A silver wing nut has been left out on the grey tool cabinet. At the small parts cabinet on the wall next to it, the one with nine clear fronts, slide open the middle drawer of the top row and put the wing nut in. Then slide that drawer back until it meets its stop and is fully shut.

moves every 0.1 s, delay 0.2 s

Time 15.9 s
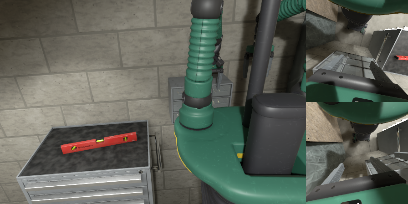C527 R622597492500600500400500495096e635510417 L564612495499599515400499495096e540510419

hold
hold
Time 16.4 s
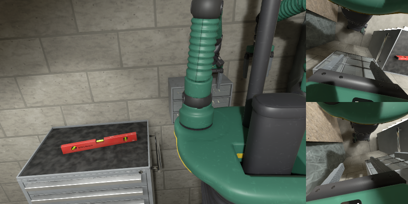C527 R622597492500600500400500495096e635510417 L564612495499599515400499495096e540510419

done
